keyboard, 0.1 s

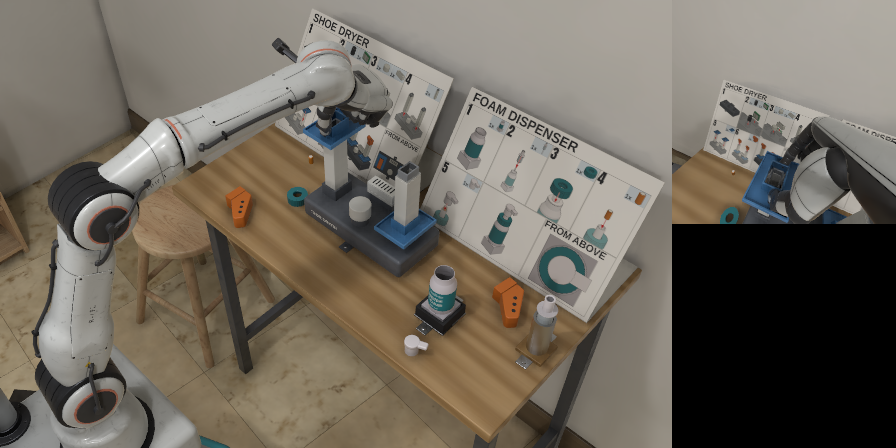R -26 917 1167, -26 93 26, 70 0 71, 24, tips 21 35 176, 22 97 178, 9 63 89, -15 60 80, -31 60 72. Base. Camera 1966, -2 72 69, 100 3 0

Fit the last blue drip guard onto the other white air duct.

> f2 x15
